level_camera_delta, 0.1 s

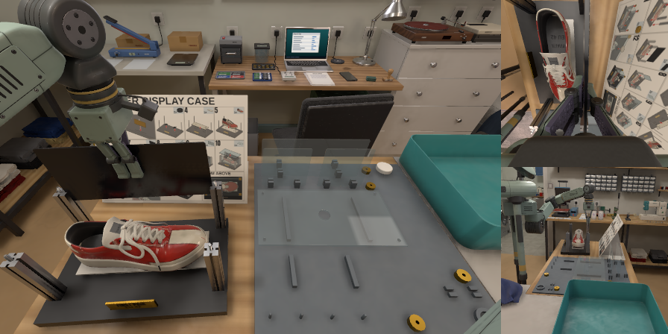R -237 310 347, 0 100 2, -6 -2 100, 2. Base. Head -29 41. Camera 534, 0 66 75, 100 0 0

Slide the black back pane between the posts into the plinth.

R500543500500500500498 B500500500
